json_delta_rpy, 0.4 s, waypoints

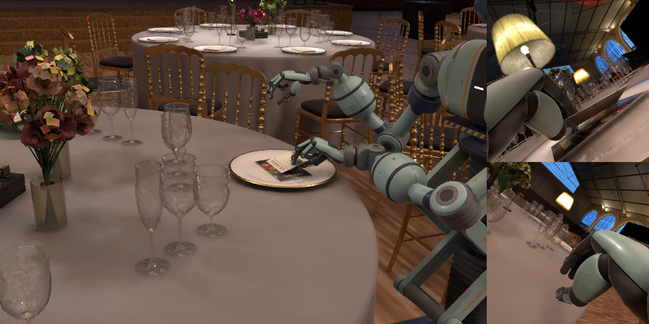R 422 -602 907, 52 -22 -82, 76 -31 57, 21, tips 15 28 125, 23 64 125, 6 65 126, -10 40 66. L 503 -255 801, 72 -36 -59, -53 26 -81, 1, tips 16 -36 124, 25 -53 126, 6 -52 124, -10 -43 56. Camera 1178 1093 1344, -33 -88 -34, -94 35 2

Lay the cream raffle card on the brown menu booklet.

{"right": {"position": {"x": -1.1, "y": 0.1, "z": 0.9}, "grip": 0.21, "thumb": {"thumb_x": 0.1, "thumb_y": 0.1, "thumb_z": 0.0}, "index": {"index_x": 0.0, "index_y": 0.2, "index_z": 0.0}, "middle": {"middle_x": -0.2, "middle_y": -0.7, "middle_z": 0.1}, "ring": {"ring_x": 0.0, "ring_y": 0.1, "ring_z": -0.1}}, "left": {"position": {"x": -0.3, "y": 0.0, "z": 0.8}, "grip": 0.18, "thumb": {"thumb_x": -0.1, "thumb_y": 8.0, "thumb_z": 0.1}, "index": {"index_x": -0.1, "index_y": -10.3, "index_z": -0.1}, "middle": {"middle_x": 0.0, "middle_y": -10.6, "middle_z": 0.4}, "ring": {"ring_x": 0.0, "ring_y": 1.5, "ring_z": 4.5}}}
